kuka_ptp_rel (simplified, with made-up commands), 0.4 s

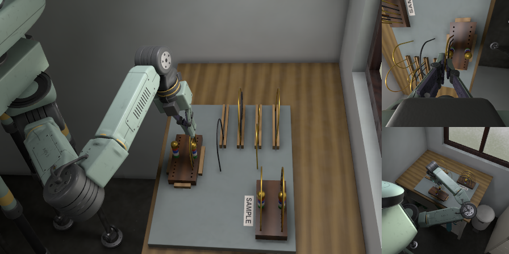R joints 41 101 -68 131 -80 95 -16, 575 171 163, 23 8 -97, -92 -31 -24, 2. Torso joints 556. Base. Camera 1046 -574 1126, -36 57 -74, 90 43 -10

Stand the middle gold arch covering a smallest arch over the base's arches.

PTP_REL {A1 0.20, A2 -0.92, A3 -1.94, A4 0.98, A5 -1.86, A6 -1.02, A7 0.32}
GRIP(0.0)
